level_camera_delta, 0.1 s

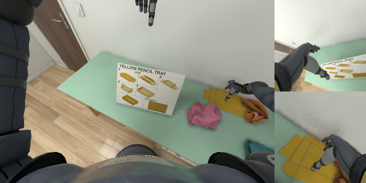R 662 608 406, -1 100 -1, 47 1 88, 72, tips 15 -12 123, 15 106 124, 6 43 75, -10 40 66, -21 39 59. L 43 128 416, 0 100 0, 0 0 -100, 96, tips 15 12 123, 21 -106 124, 4 -106 125, -13 -107 122, -28 -104 102. Base. Head 0 55. Camera 674, 0 82 57, 100 0 0

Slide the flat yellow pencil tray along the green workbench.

R503509504501500499500t500500500i500500500m500500500r500500500l500500500 L500500500 B500500500 E499500
